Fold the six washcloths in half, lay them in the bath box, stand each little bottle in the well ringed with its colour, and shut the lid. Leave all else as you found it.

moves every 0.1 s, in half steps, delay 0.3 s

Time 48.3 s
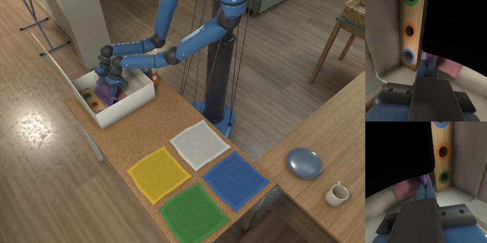C553 R367828567469591474429459442007e457783617 L387827543468591474571541558007e484758552

R524524521499500502500 L528526519
R524522521 L528524519
R523520519500502503500 L525522516497498500500
R520518517 L522520514
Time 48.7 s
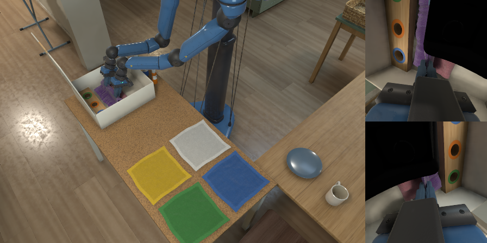C553 R373833571468591474430459442007e463785621 L392833547468591474571541557007e489763554

R515514513 L518516513
R509510511 L513512509
L510508503
hold
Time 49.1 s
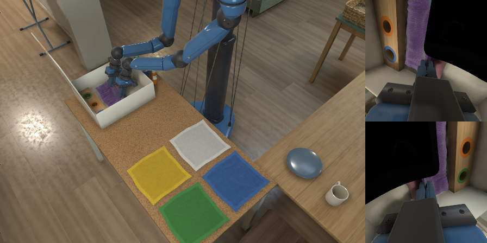C553 R378838575468591473429458443007e470786624 L397838551467591473570542558007e493767555

hold
hold
R500498500500500500523 L501500498500500500523
hold
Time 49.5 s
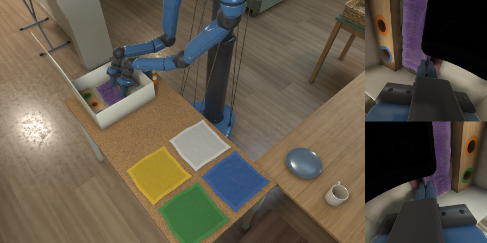C553 R379840576468591473429458443007e471787625 L399840552467591473570542557007e495768556

L504502498
L504502498
hold
hold
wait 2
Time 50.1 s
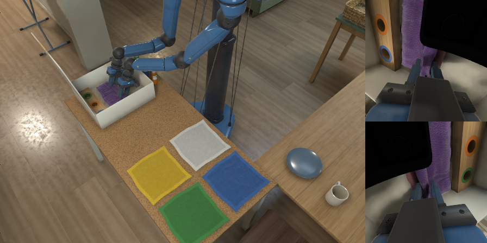C553 R379840577468591473429458443030e471787625 L399840552467591473570542557030e495768555

R506498505 L506498505
R518498516 L518498516
R527486523 L527486523501500498500
R533468526503500497500 L533468526504500495500
R527446521505500494500 L526446522505500494500
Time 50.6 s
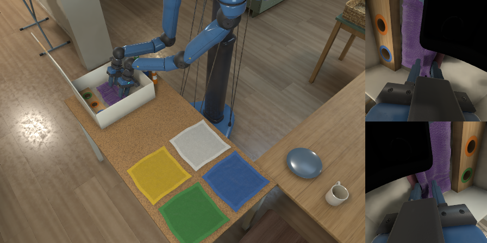C553 R380839577468591474429458443030e472787625 L399840553467591473570542557030e496769556

R512428508506500492500 L513428509504500493500
R501418496506500492500 L501418496504500493500
R498416487506500492500 L498416487506500492500
R507418477505500494500 L507420477506500492500
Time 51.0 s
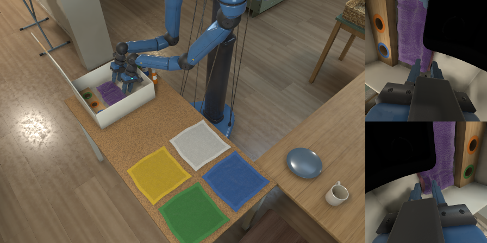C553 R386833582470592475429461442030e477787628 L406833558470592475571539558030e501773556

R524426463505500494500 L523428464505500494500
R542444451504500495500 L542444451504500495500
R554466443504500495500 L554466443504500495500
R561484441504500495500 L562486440
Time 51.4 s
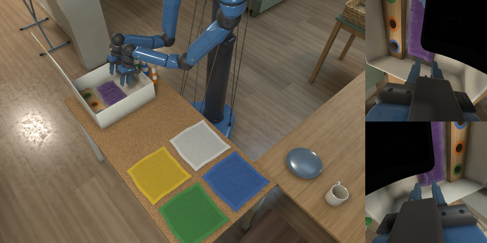C553 R387815580474594479427467441030e470786624 L406815555475595479573533560030e499772555

R563494441 L565496440501498496500
R565500442500498497500 L568500442
R568502445501498496500 L568500445500500497500
R571502445 L568502445503500497500
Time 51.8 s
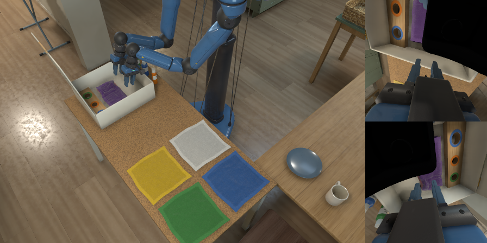C553 R396806569477596482426471440030e469786620 L416806545477596482574529560030e506776549

R571500445500500497500 L568502445
R569500446 L571500445500500497500
R571500448503500497500 L571500448500500497500
R571502450 L571502450501500496500
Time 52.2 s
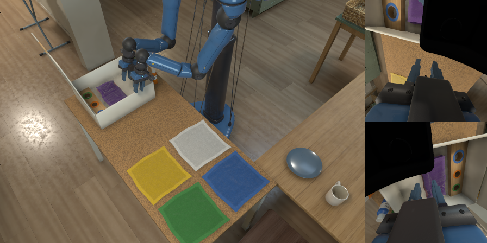C553 R413806555479596483426473439030e472786618 L432806531479596484575526561030e518781545

R573502452501500496500 L573502452503500497500
R576504454502500494500 L576504454504500495500
R577510456505500491500 L577510456505500491500
R578518458506502490500 L576518460506500490500
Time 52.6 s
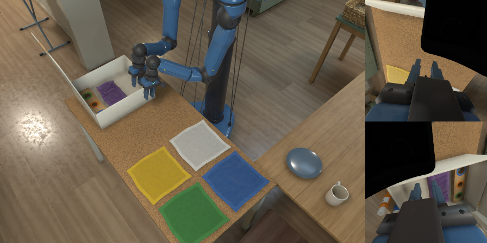C553 R429807543480597485425475439030e474786615 L448806519481597485575524561030e530785542

R576524460508502491500 L575524461506502490500
R574530463508500491500 L575530461505502491500
R574532463506500490500 L574534463505500491500
R574536466505500491500 L571536463508500491500
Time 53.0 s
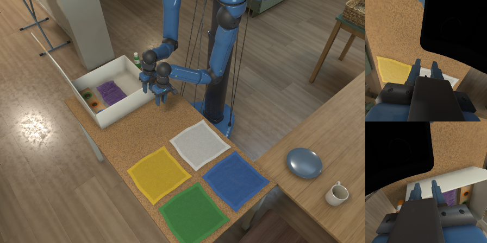C553 R446809533486598489423482439030e475785609 L465809509486598489576518562030e540787542

R573538467505500491500 L571538463508500491500
R566540469506502490500 L565540466505502491500
R557538473506502490500 L555540473505504491500
R545534478504502493500 L542534478505502491500
